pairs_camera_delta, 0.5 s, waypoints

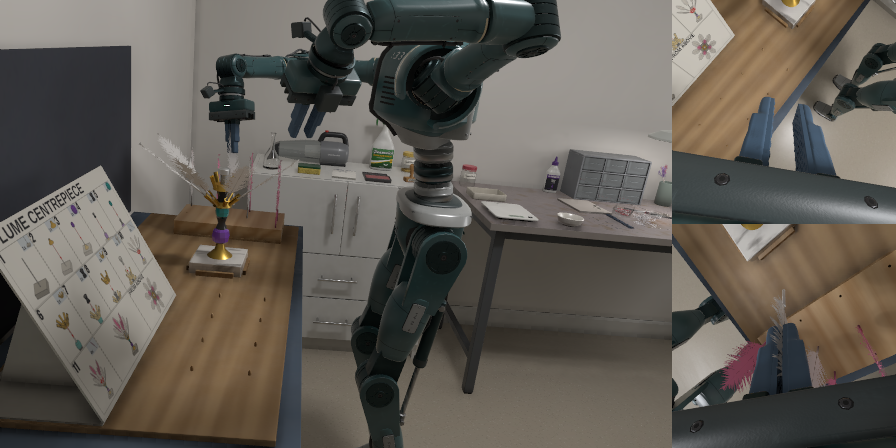R -267 -195 1485, 1 100 4, -93 0 36, 1. L -56 -157 951, -35 61 71, 88 -6 48, 18. Base. Camera 548, 11 -95 -30

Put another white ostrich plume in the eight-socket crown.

R: position x=-39 y=-24 z=-35 rotation rx=-17.2 ry=+29.6 rz=-13.3 grip=-1 | L: position x=+0 y=+0 z=+0 rotation rx=+0.0 ry=+0.1 rz=+0.0 | base forward=+0 left=+0 turn_left=+0.0
